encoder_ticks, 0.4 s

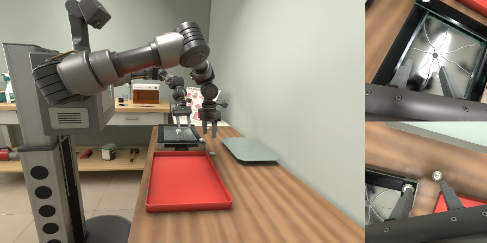R joints 111 4 -120 82 -60 19 -32, 595 -61 100, 11 4 -99, 36 -93 0, 54. L joints 102 40 -112 110 -43 10 -98, 516 143 77, 7 -51 -86, -99 -15 1, 54. Torso joints 670. Base. Camera 293 -803 366, 21 94 -26, 98 -21 4
3308,2092,681,2980,1361,2263,1687,54,3204,2502,775,3303,1560,2160,927,54,670,0,0,2048

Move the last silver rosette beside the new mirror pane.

3301,2111,664,3077,1506,2184,1432,54,3194,2497,768,3304,1562,2141,921,54,669,0,0,2048
